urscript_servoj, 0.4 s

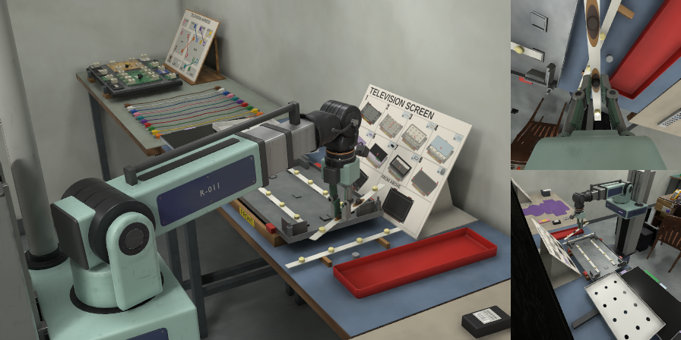R joints -15 92 55 55 0 -92 -12, 599 151 917, 0 0 -100, 45 -89 0, 15. Torso joints 631. Base. Camera -118 -1017 1632, 37 84 -40, 90 -43 -6
servoj([-0.2672, 1.6109, 0.055, 0.055, 0.0044, -1.6090, -0.2035])
rq_move(216)
set_torso([0.631])
set_base([0.000, 0.000, 0.0000])

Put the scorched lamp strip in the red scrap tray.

servoj([-0.1270, 1.6128, 0.041, 0.041, -0.0029, -1.6168, 0.0341])
rq_move(255)
